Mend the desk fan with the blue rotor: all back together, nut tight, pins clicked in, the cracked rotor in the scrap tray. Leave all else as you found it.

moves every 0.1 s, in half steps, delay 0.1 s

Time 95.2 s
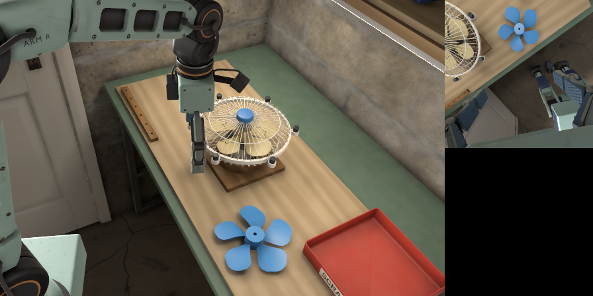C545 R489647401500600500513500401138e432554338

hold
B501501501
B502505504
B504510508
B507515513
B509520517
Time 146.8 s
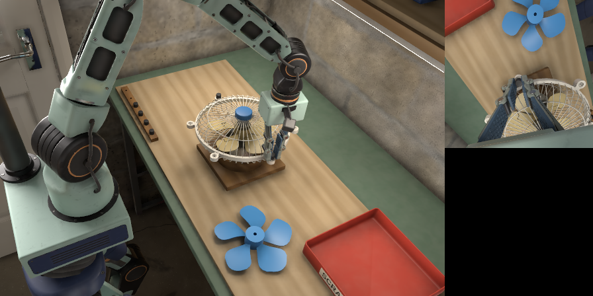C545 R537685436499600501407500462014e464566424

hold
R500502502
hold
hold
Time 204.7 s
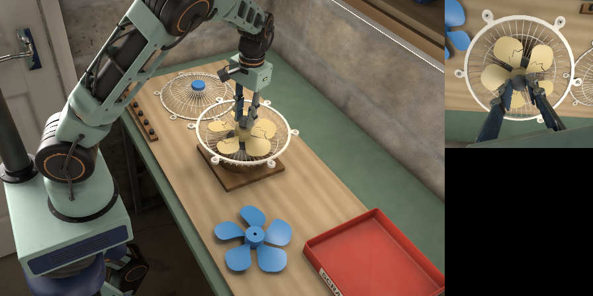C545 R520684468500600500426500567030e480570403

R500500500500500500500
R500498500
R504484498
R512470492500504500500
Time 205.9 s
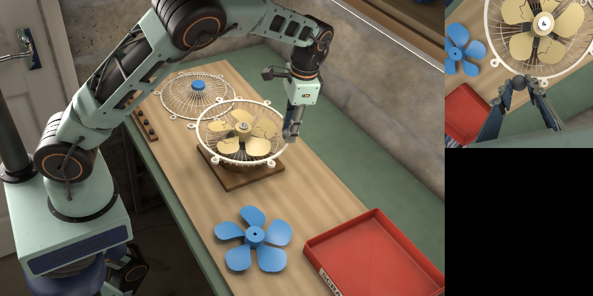C545 R551679448499600501496499600030e486574399

R580554451498570498500
R574570455498570498500
R558586465500570498500
R544594474500570498500
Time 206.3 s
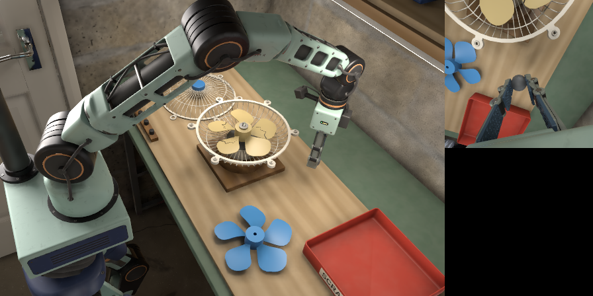C545 R567692437499600500547500588030e496583400

R532602482500570498500
R520606490500568498500
R510590496500550498500
R502566500500528498500
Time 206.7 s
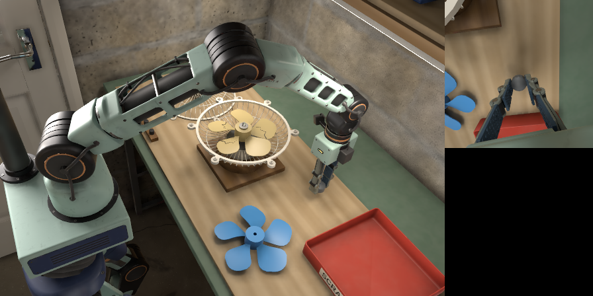C545 R573714433499600500584500554030e504596403

R500540500500514500500
R500524500
hold
hold
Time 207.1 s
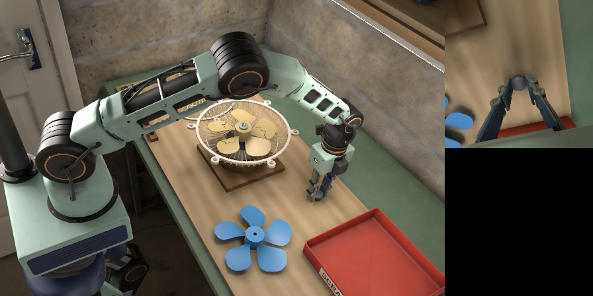C545 R573721433500600500589500546030e507601405

hold
R498504500500498500516
hold
hold
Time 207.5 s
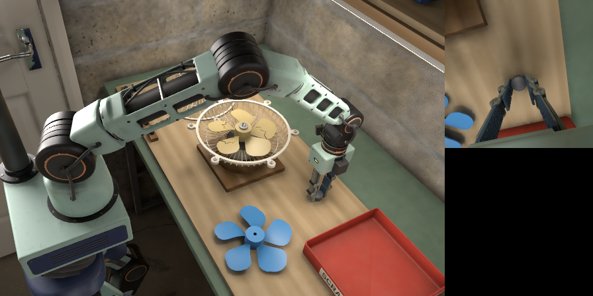C545 R573722433500600500589500546033e507601405

hold
R500498500
R500482500
R500460502
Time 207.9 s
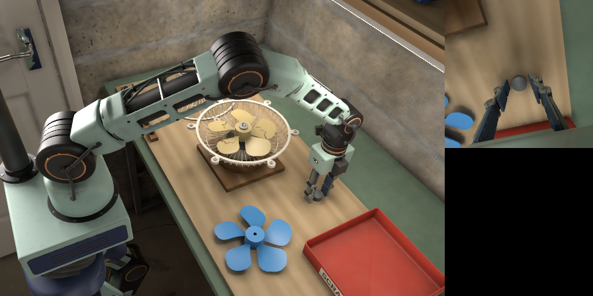C545 R573721433500600500588500547046e507601405

R496428504
R490404506500500500494
R482392510
R472392516
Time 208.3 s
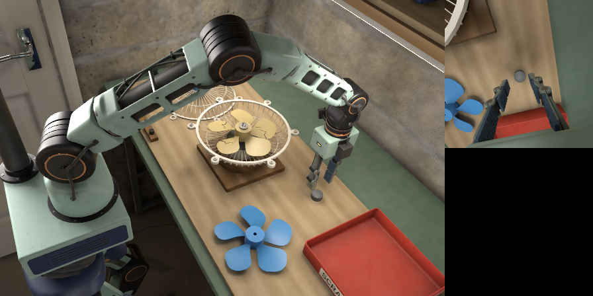C545 R572705434500600500588500547045e502593404

R460400524
R446412533
R430430545
R418448553
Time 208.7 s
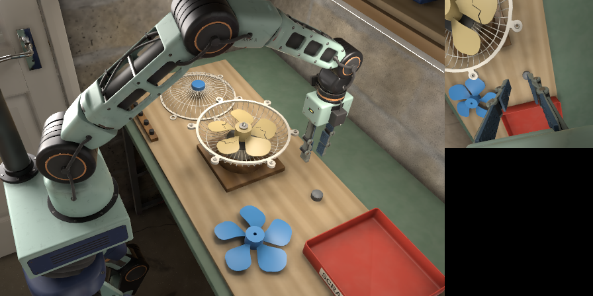C545 R562684440501600500588499547040e491580404

R413470555
R409486557
R407496559
R407500561
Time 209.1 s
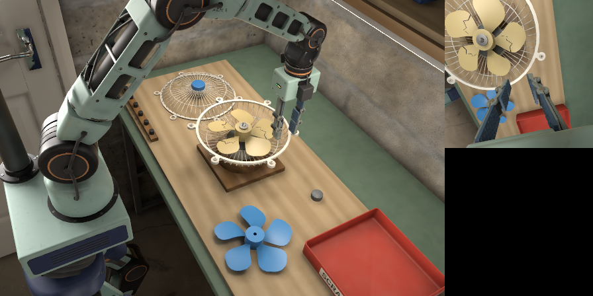C545 R543678452501600500588500547040e479570407

R407506561
R413508555
R432512541
R456514526
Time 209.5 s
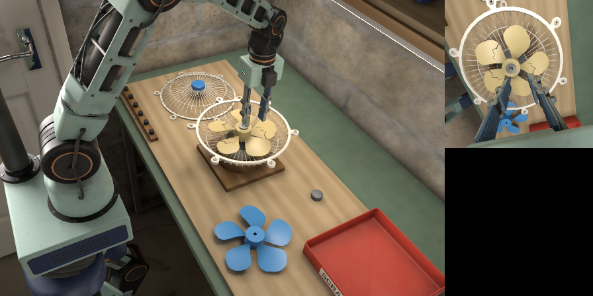C545 R526679464500600500589500547040e470565412

R482510512
hold
R500500500
hold
R500502500
R500514502
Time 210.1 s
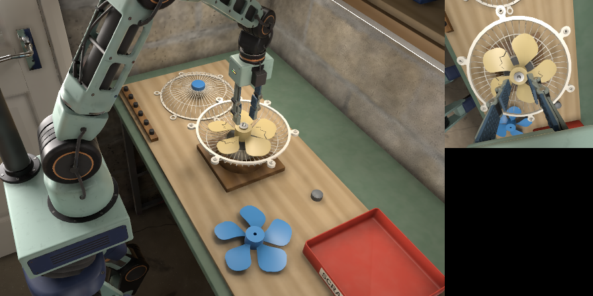C545 R520681468500600500588500547040e469565413

R500526504
R500532502
R500530500
R500518500
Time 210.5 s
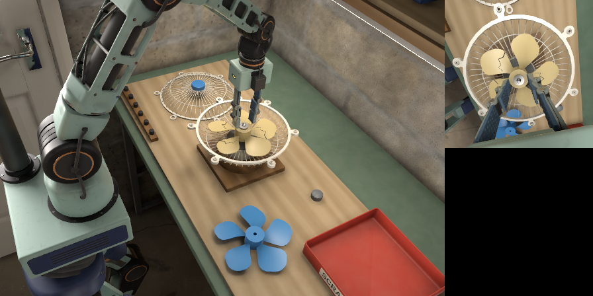C545 R520686468500600500588500547040e471566414

hold
hold
R500500500500500500460
hold
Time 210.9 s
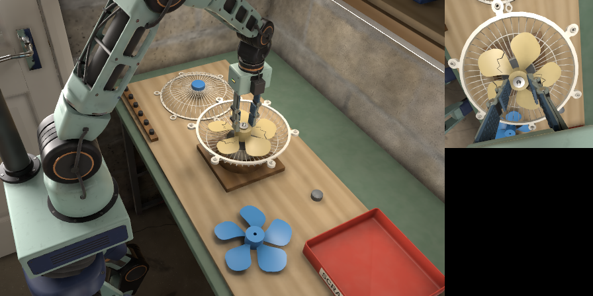C545 R520688468500600500588500547040e472567415

hold
hold
hold
hold
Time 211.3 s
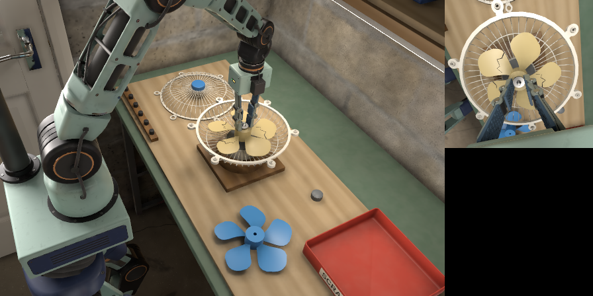C545 R520688468500600500588500547025e472567415

hold
hold
R500482500
R502462496
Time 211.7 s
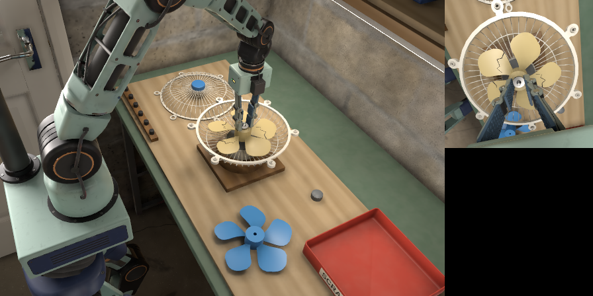C545 R520688468500600500588500547025e472567415

R520454476
R544458452
R561476431
R571492421
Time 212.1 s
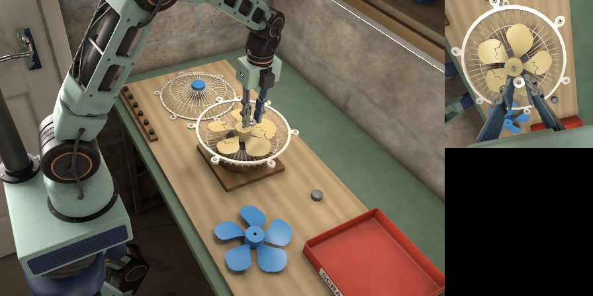C545 R526679461500600500588500547025e469564411

R575500417
R575504413
R573514415
R571528419
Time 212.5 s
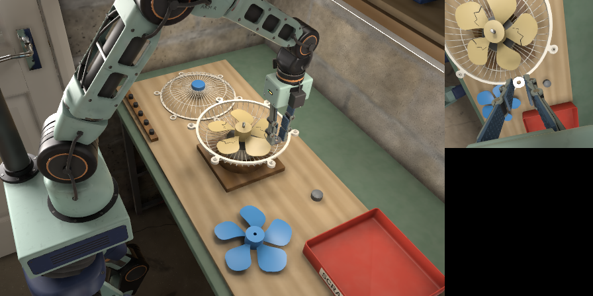C545 R542679442499600500588501547025e474566404

R565550429
R557570437
R544588452
R532600466
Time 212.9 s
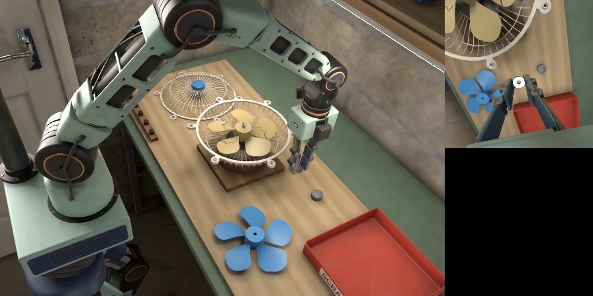C545 R555691427499600500588501547025e485573399

R520606478
R512606486
R506590494
R502568500
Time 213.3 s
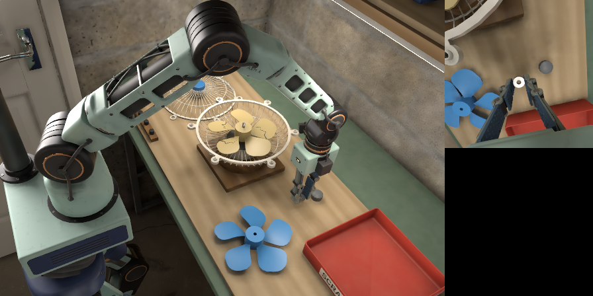C545 R559714423499600500588501547025e496584399

R500542502
R498522502
R500508500
hold
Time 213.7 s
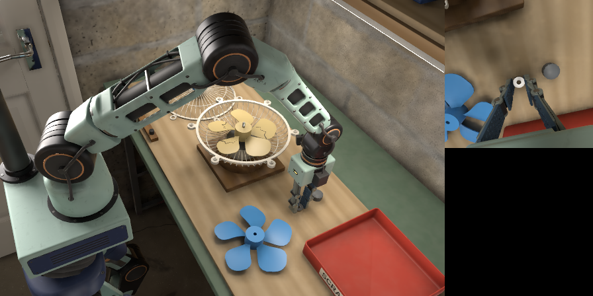C545 R559721423500600500588500547025e501590400

hold
R500504500
R500502500500500498515
hold
R498500500500500500500
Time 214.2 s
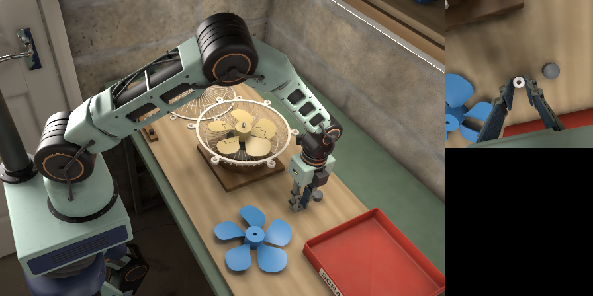C545 R559722423500600500588500547027e501590400

R498500500
R500498502
R500484500
R500464500500500500526
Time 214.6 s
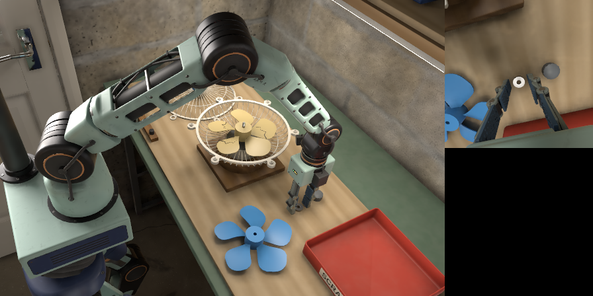C545 R559722423500600500588500547040e500590400

R500434500
R498414500
R498400502
R494398504
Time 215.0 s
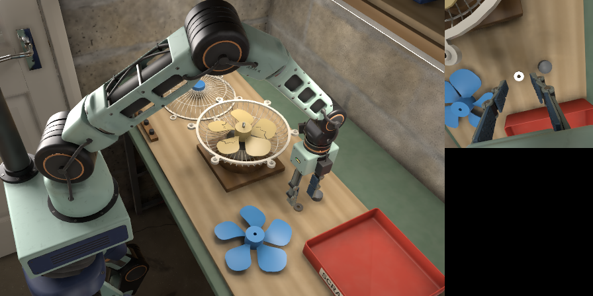C545 R559709423500600500588500547060e495583398

R486398516
R476406528
R460426546
R445450561
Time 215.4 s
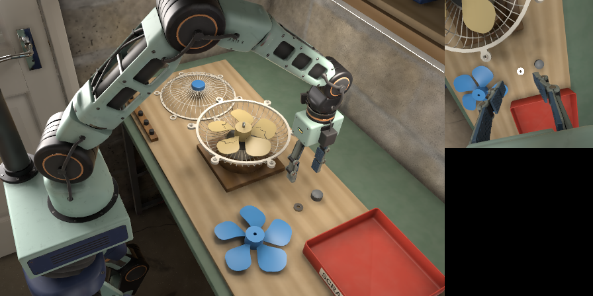C545 R556687426501600500589499547066e485573398

R435474571
R433490577
R431500579
R429502581
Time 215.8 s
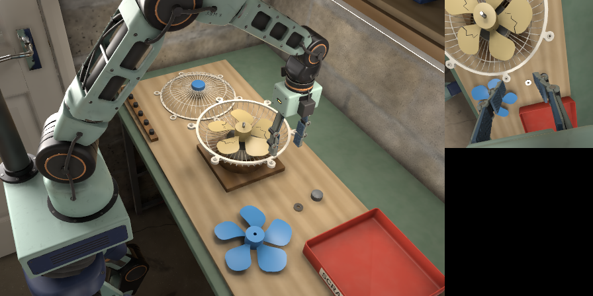C545 R543680441501600500589500546066e476567403

R429500579
R433500577
R437502571
R445504563
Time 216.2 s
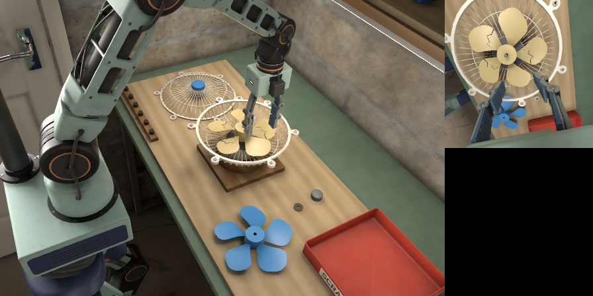C545 R528680458500600500589500546066e470565409

R464516540
R484526518
R496520506
hold
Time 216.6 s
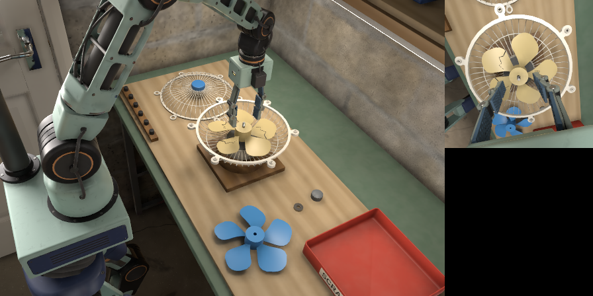C545 R520683468500600500589500546066e470565414

hold
hold
R502514500
R502528500
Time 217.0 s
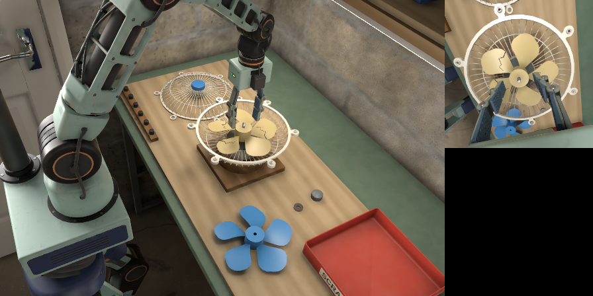C545 R520684468500600500589500546066e470566414

R500534500
R500530500
R500518500
R500506500
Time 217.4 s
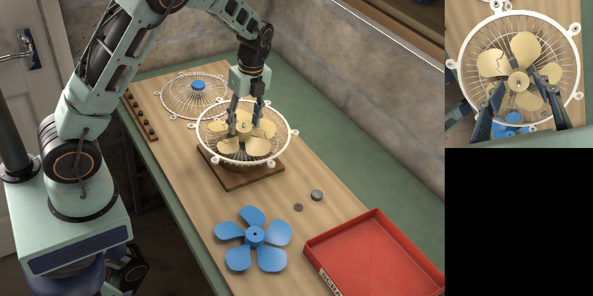C545 R520690468500600500589500546066e473568415

hold
R500500502500500500460
R500500502500500500460
R500500500500500500460
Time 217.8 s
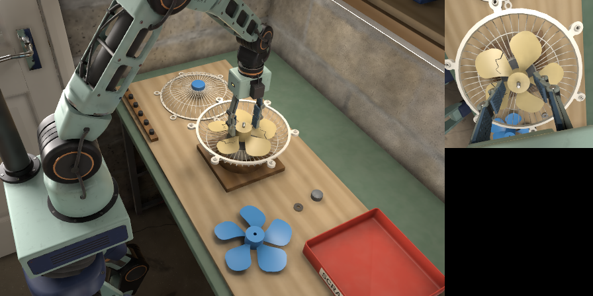C545 R520691468500600500589500546064e473568416

R500500500500500500460
R500500500500500500490
R500500500500500500490
R500500500500500500490
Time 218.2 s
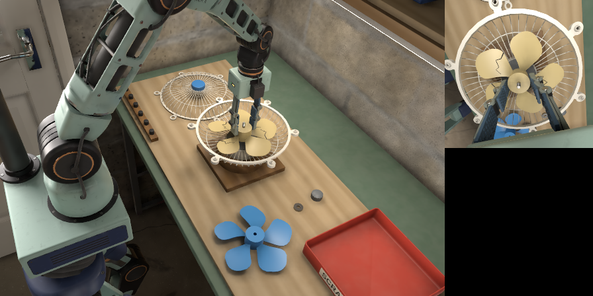C545 R520691468500600500589500546047e473568416

hold
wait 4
R500482500
R500460500
R500432500
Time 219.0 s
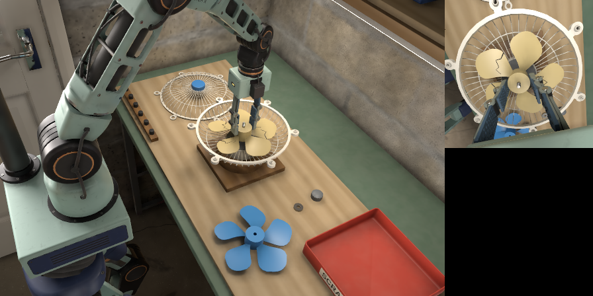C545 R520690468500600500589500546047e473568415

R504418496
R524426474
R546450448
R563474429
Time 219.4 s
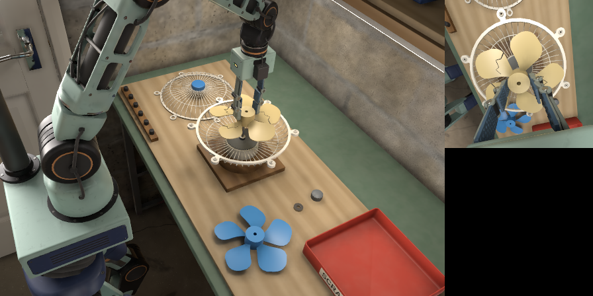C545 R522674466500600500588500547047e467563411

R569488421
R573498417
R573502417
R573502419
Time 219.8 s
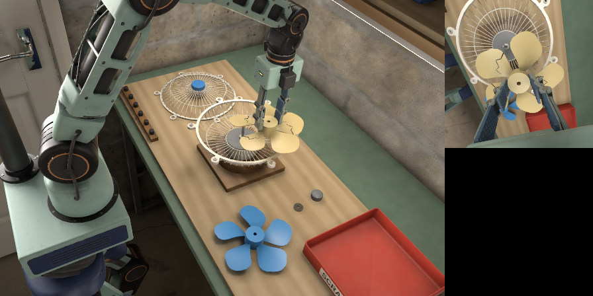C545 R536671449499600500589501546047e470564405

R573504417500500498500
R571504417
R571506417
R571508419
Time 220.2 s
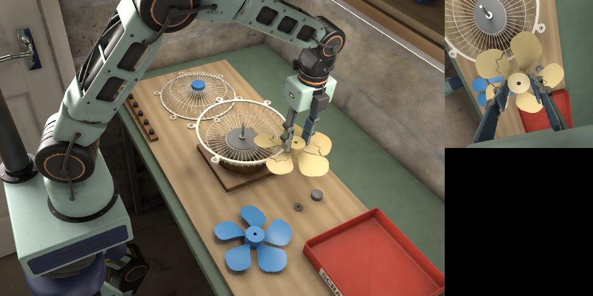C545 R551672431500600500588500547047e477567399

R573510419
R573512419
R573514417
R571518419
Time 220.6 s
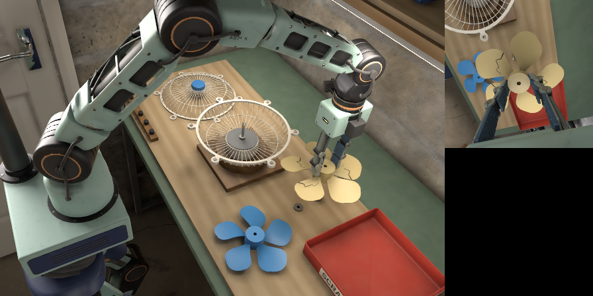C545 R567674413499600500588500547047e487574393

R569522419
R571526419
R569532423
R567542423
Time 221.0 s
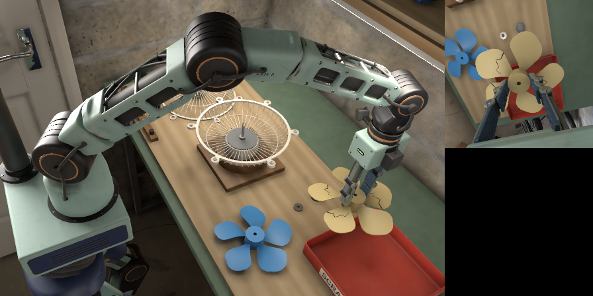C545 R582678395499600500588500547047e498586387

R563552429
R553564440
R544574452
R528564472
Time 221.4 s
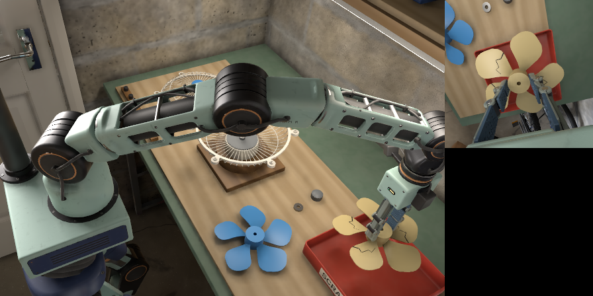C545 R595690380499600500588501547047e509604381

R512546488
R502522498
hold
R500500500
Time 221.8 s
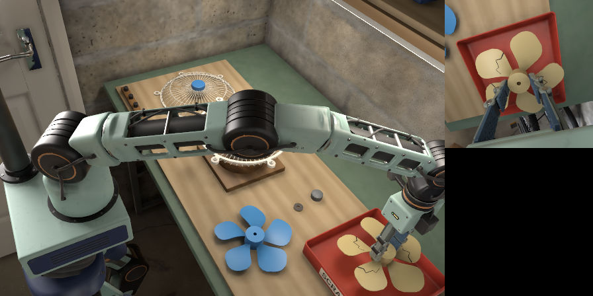C545 R598700376500600500588500547047e512613380

hold
R500502500
R494512500
R490526498
R492538498
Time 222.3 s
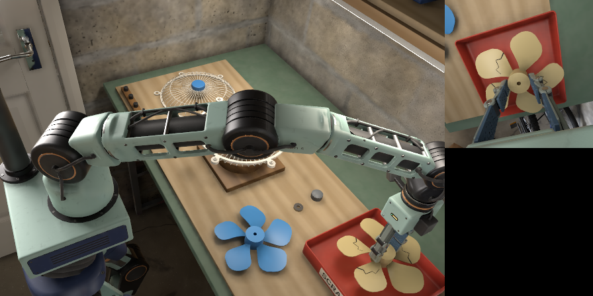C545 R598701376500600500588500547047e512613380

R498548500
R500548500
R500540500
R500524500
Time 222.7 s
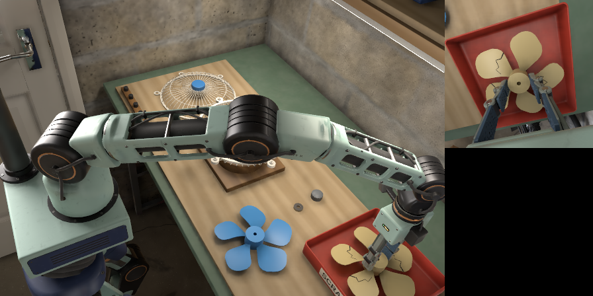C545 R597711375500600500588500547047e513616379

R500516500
hold
R500504500
hold
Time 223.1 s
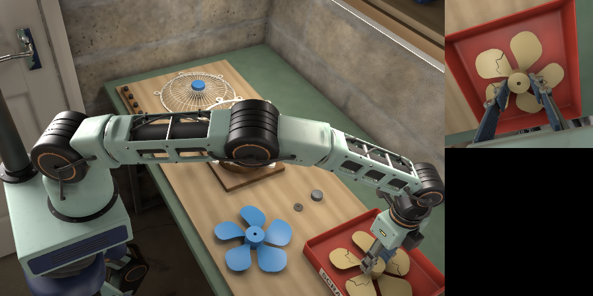C545 R597715375500600500588500547047e513617379

hold
R500502500
R500502500500500500519
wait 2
R500498500
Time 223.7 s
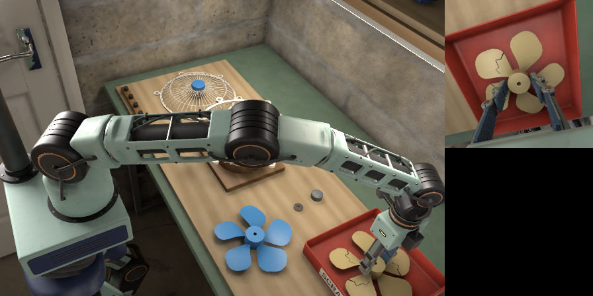C545 R597715375500600500588500547059e513618379

R500496500
R496484502
R486470504
R456464512
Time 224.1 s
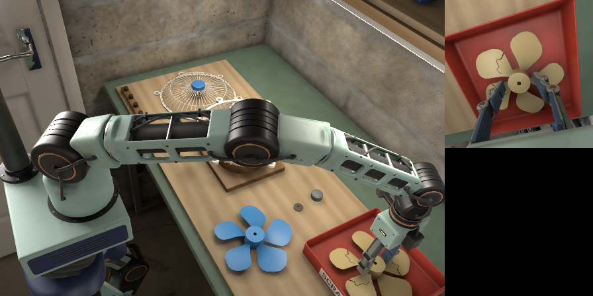C545 R597714376500600500588500547066e513616379

R424470519
R404478525
R396486527
R394492527e444418513
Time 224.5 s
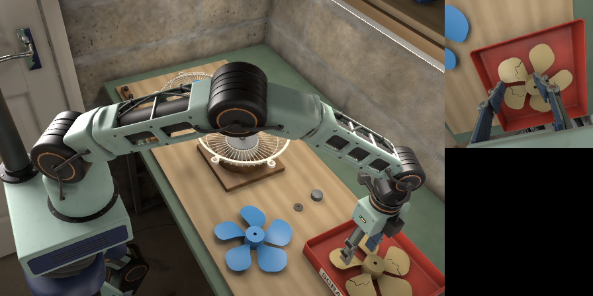C545 R583707380501600500588499547066e504596379

R392494527e444426517
R392498527
R394500527
R394500527
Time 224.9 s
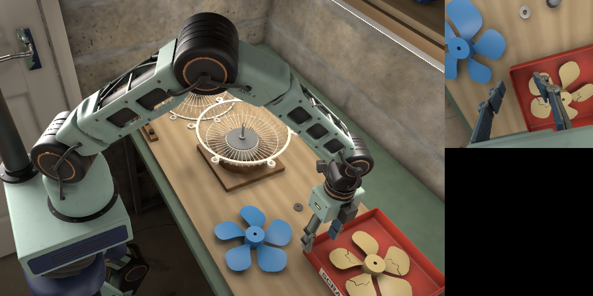C545 R560706386501600500589499547066e492580382

R396502527
R398504527
R404508525
R428512517
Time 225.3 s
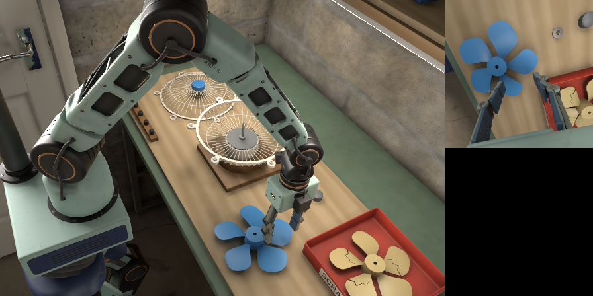C545 R538706392501600500589499547066e480569385

R456516510
R482512504
hold
R500500500
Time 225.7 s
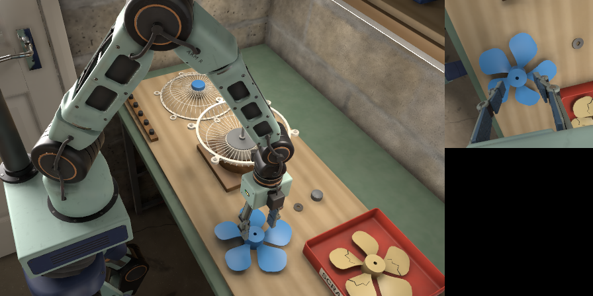C545 R527709395500600500589500547066e476567387

hold
R500502500
R496514502
R494526502
R496532500
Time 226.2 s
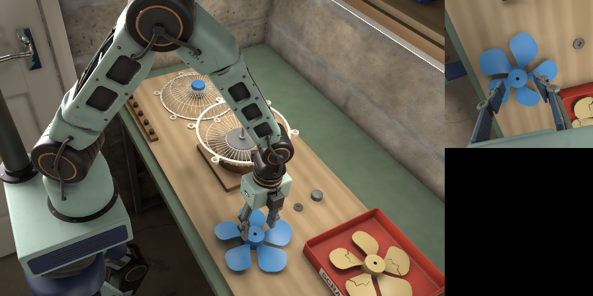C545 R526710395500600500589500546066e477567387

R498528500
R500518500
R500506500
hold
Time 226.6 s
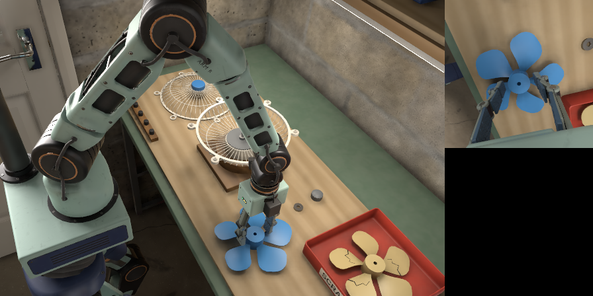C545 R526715395500600500588500547066e481570387

R500500500500500500460
R500500500500500500460
R500500500500500500460
R500500500500500500460
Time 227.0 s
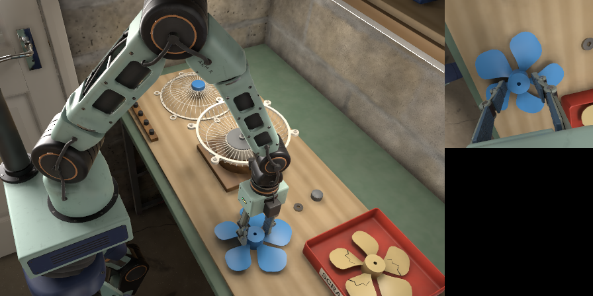C545 R526716395500600500588500547054e481570387

R500500500500500500460
R500500500500500500490
R500500500500500500490
R500500500500500500490
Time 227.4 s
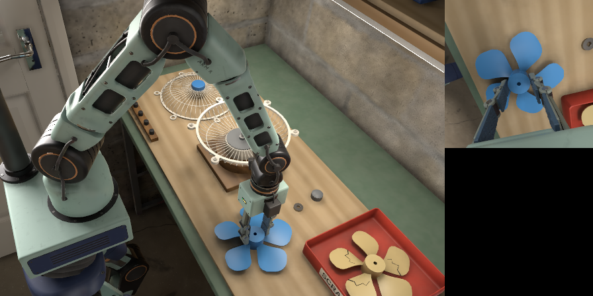C545 R526716395500600500588500547047e481570387

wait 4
R500480500
R500456500
R500426500
R500404500
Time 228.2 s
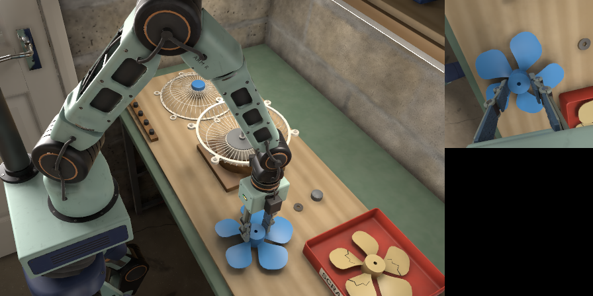C545 R526711395500600500589500547047e478568387

R500388504
R498390514
R496396534
R495408556
